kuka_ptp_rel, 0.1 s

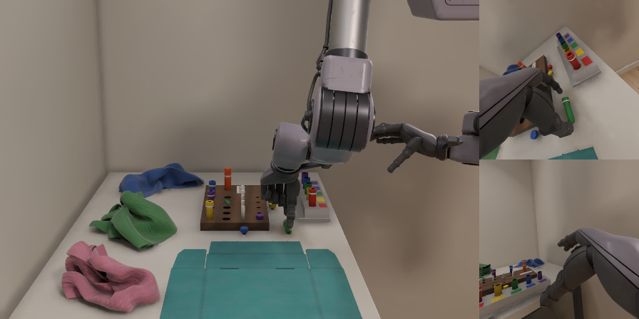R joints 16 -7 59 91 -66 -66, 489 61 132, -6 89 -44, 70 35 62, 96, tips 15 -12 123, 26 105 124, 5 106 125, -16 106 122, -40 102 103. L joints -36 7 109 -4 -38 16, 265 316 35, 0 0 -100, -99 -13 0, 43, tips 15 -7 124, 24 -85 126, 5 -43 74, -11 -40 66, -27 -38 59. Torso joints 708. Base. Camera -1129 424 533, 97 0 -25, 0 -100 0

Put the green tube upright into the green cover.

L: PTP_REL {A1 -0.19, A2 0.10, A3 0.87, A4 0.07, A5 -0.68, A6 0.03}
L: GRIP(42.7)
